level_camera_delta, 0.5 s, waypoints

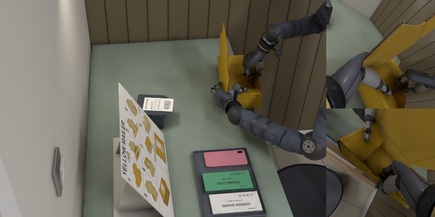R 379 1176 1556, 23 97 6, -97 23 -12, 0, tips 14 37 124, 21 53 124, 5 49 121, -12 50 122, -28 53 109. L 267 1152 1461, 50 20 84, 87 -14 -48, 96, tips 15 10 123, 21 -97 127, 4 -107 125, -12 -107 122, -28 -105 102. Base. Camera 2017, -1 65 76, 100 1 0

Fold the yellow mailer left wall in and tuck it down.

R505501498496499509530t501481501i501522501m500518504r500524500l500521500 L502505502500501501498t498498500i501501500m500500500r500500500l500500500 B500500500
